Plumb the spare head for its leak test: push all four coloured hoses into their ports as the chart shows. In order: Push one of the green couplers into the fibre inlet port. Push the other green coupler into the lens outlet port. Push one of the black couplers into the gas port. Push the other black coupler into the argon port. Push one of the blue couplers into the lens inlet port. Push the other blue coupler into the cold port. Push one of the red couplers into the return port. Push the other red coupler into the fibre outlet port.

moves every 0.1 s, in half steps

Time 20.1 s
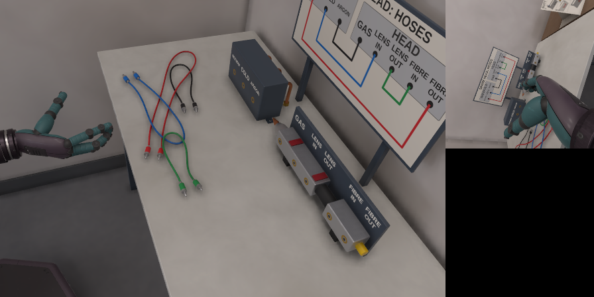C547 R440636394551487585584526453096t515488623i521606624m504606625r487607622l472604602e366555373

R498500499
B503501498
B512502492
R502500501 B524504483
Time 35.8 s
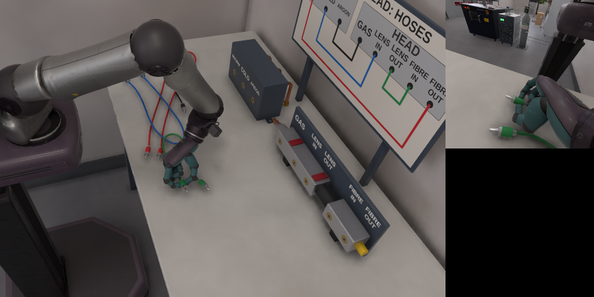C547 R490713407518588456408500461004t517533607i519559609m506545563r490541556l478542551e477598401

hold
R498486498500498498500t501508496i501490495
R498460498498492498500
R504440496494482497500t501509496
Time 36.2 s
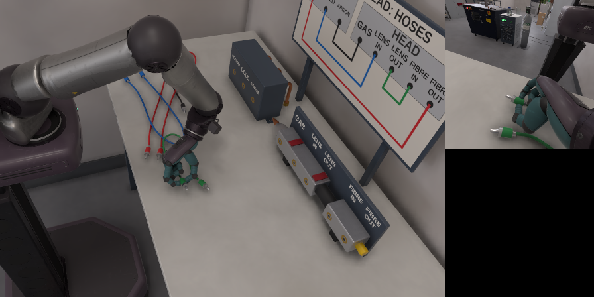C547 R490709407521587456409500458004t517533606i518558609m506545563r490543556l478542551e476596401

R517436492491472495500i502490495
R528450485489464493500
R538470480487458490500
R543486479487456490500
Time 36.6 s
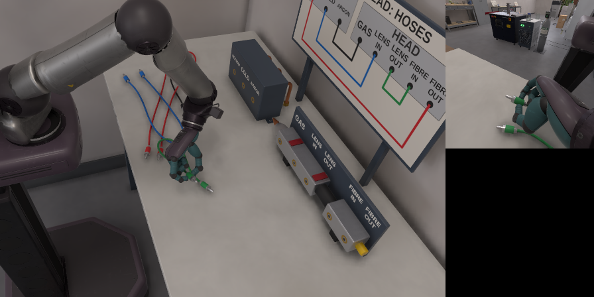C547 R496701404534583456421501439004t517533606i518558609m506545562r490543556l478542551e472589404

R543494479487456490500
R545498477487456488500t501510495i502488494
R547498475489456489500t502512494i503487493
R550498471491454489500t502514493i503485491
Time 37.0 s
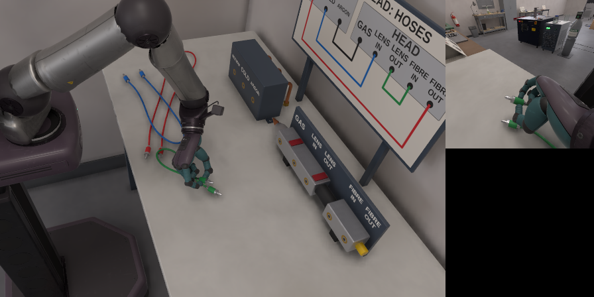C547 R505701401550578462440500420003t517533606i524557609m506545562r490543556l478542551e471588407

R552498470493454489500t502516492i501484490
R554498466495454489500t503517491i498484489e494494485
R558498464497454490500t504518490i502482488
R561500463497454492500i503482488
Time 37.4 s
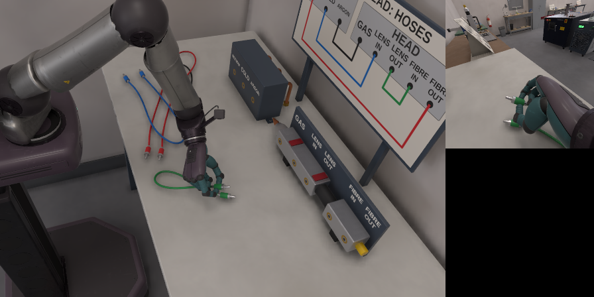C547 R516701396564573476464500407002t516534606i518558608m506545562r490543556l478542551e470586405

R563500461499454494500
R565498457499454494500
R570498454500452496500
R574498452500452498500
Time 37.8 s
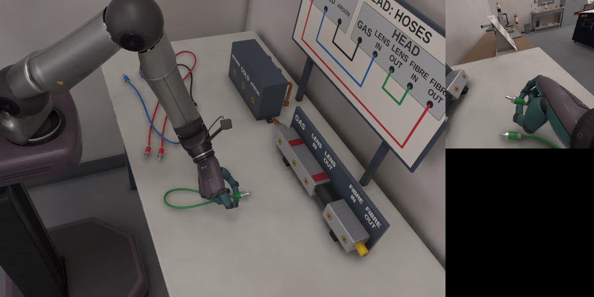C547 R529701389570571495492500400002t517534606i518558608m506545562r490543556l478542551e468585400

R578500452500452500500
R584500449500454502500
R591502446499454508500
R599506447498460516500
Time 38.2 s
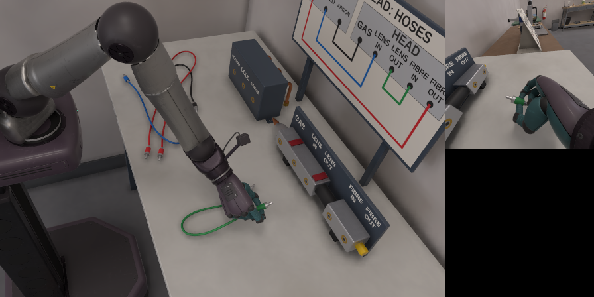C547 R544702382567573514520500402002t517534606i518558608m506545562r490543556l478542551e467586391

R605512447495468526500
R600514457492478531500
R588510472490486531500e536530556
R576506485489492529500e535534546
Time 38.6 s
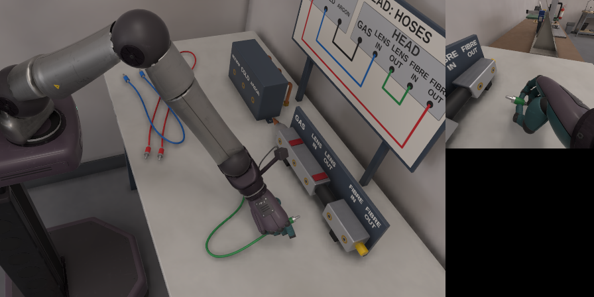C547 R561705375550585518533500406002t517534606i518558608m506545562r490543556l478542551e471590395

R571504496489494529500e530542516
R572504504488494531500
R565506511490496531500t502514493i503485491
R553504514493496525500t502509496i502490494m500501499l500500499
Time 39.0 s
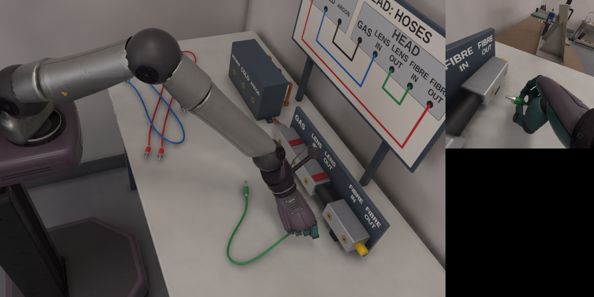C547 R573706375534593513535500406003t517534606i519558609m506545562r490543556l478542551e476599395

R533502514494498517500t502510496i502489494m500501500
Rt502509496i502489494
R504498504i502490495
Rl500500501
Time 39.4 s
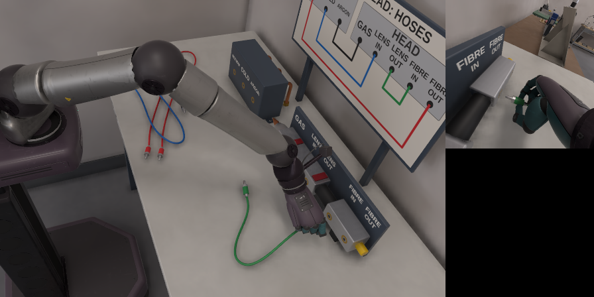C547 R576707377528595511536500407004t517534606i519558609m506546562r490543556l478542550e479604393

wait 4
R498498502
hold
hold
R502496504
R506494505
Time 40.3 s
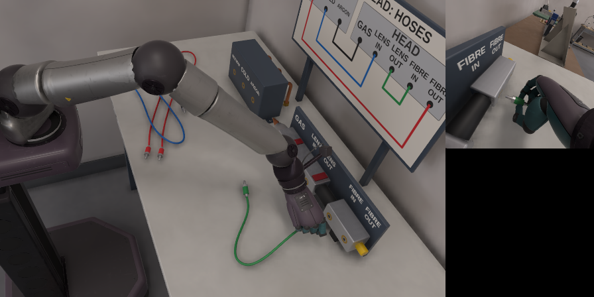C547 R576707377528595511536500407004t517534606i519558609m506546562r490543556l478542551e479604394

R509494505
R509496505
R509498505
R507498505
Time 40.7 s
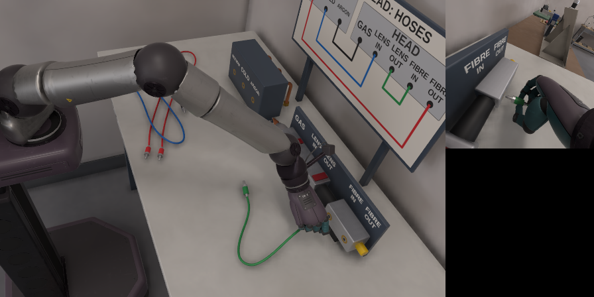C547 R578706378528595511536500407004t517534606i519558609m506546562r490543556l478542551e479605394

R506498503
R504498504500502502500
hold
hold
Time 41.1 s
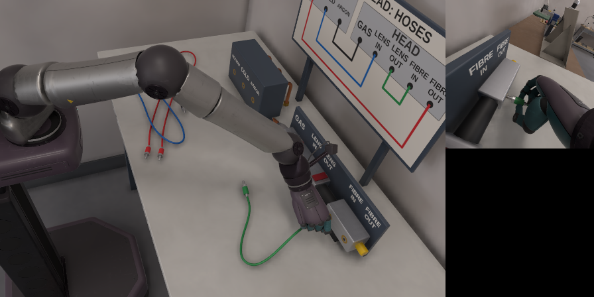C547 R579706378528595511535500406004t517534606i519558609m506546562r490543556l478542551e480607394

hold
R500498500
R500498502500498498500
R502496502500500498500
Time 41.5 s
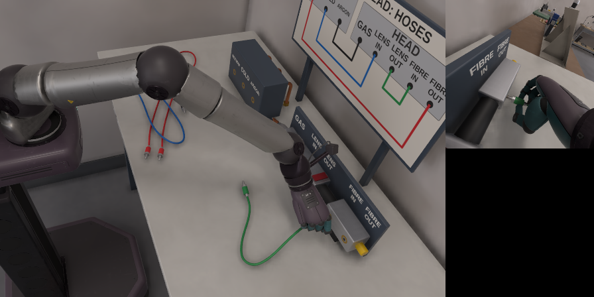C547 R579706378528595511535500406004t517534606i519558609m506546562r490543556l478542551e480607394

R504496504
R505496507500502500500
R507498507500504500500i502489494l501500500
R511496509t502511494i502487492m500499500
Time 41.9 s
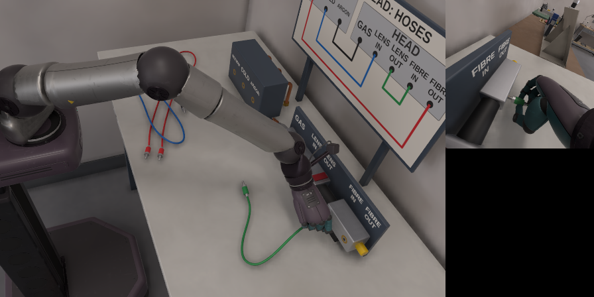C547 R580706379528595511534500406004t517534606i519558609m506546562r490543556l478542551e481608394

R513496510500506498500t502513493i502485491
R513498512500508500500t502515492i503484490
R513496514500510500500t503516492i503483489
R516496518500510500500t504517491i503481488
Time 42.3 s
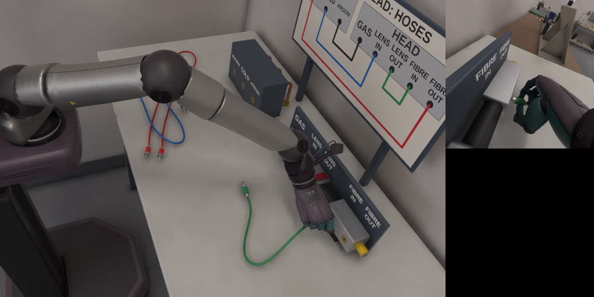C547 R582706379528595509529500404002t515534605i519558609m506545562r490543556l478542551e482610396

R516496518500510498500
R514496516i504481488
hold
hold
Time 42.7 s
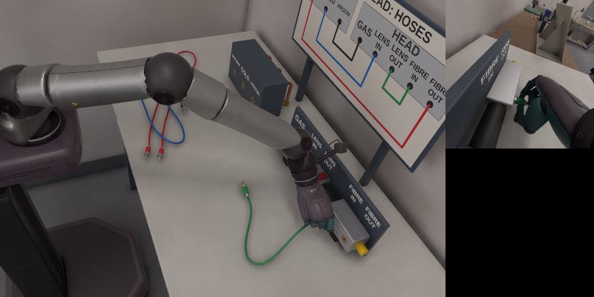C547 R583706380529595508524500403002t515535605i518558609m506545562r490543556l478542551e483612397

hold
hold
R502494504500490500500
R494494497500480500500
R489494493500476500500
